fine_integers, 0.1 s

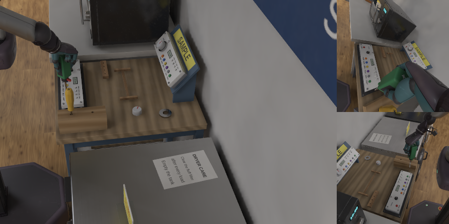R 326 -94 246, -3 2 -100, 74 67 0, 36, tips 20 21 124, 23 72 125, 6 72 126, -10 43 56, -22 42 51. Base. Camera 297 -1507 1209, 24 72 -65, 96 -27 5
32627,-9443,24637,-12677,-28374,-183,3554,1998,2145,12429,2296,7210,12549,592,7189,12570,-1033,4304,5555,-2196,4163,5063,0,0,0

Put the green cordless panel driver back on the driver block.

35171,-12100,27011,-15323,-26970,-160,2081,1964,6018,10918,2140,5215,11971,574,5209,11766,-1043,4305,5524,-2121,4085,5130,10,-8,1
